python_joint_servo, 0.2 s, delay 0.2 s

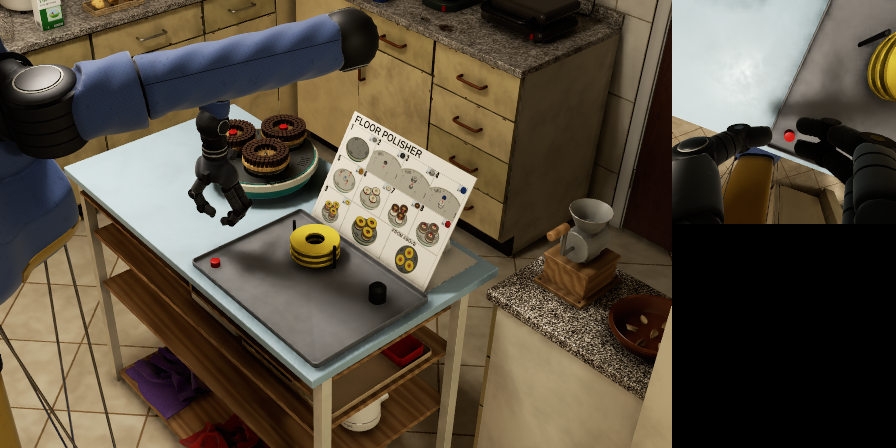R joints 97 40 -126 124 -61 -12 -101, 568 -206 108, -1 0 -100, 2 -100 0, 26, tips 0 -25 159, 15 23 161, -15 24 160. Torso joints 898. Base. Camera -885 -1337 1393, 71 40 -58, 49 -87 1
arm.servo_j([1.699, 0.691, -2.195, 2.163, -1.064, -0.206, -1.769])
arm.gripper.move(0.026)
arm.move_thumb(0.000, -0.025, 0.159)
arm.move_index(0.015, 0.023, 0.161)
arm.move_middle(-0.015, 0.024, 0.160)
torso.move(0.898)
base.move(0.000, 0.000, 0.000)

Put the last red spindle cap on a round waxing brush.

arm.servo_j([1.630, 0.726, -2.180, 2.200, -1.076, -0.283, -2.071])
arm.move_thumb(0.000, -0.026, 0.159)
arm.move_middle(-0.015, 0.024, 0.161)
torso.move(0.900)
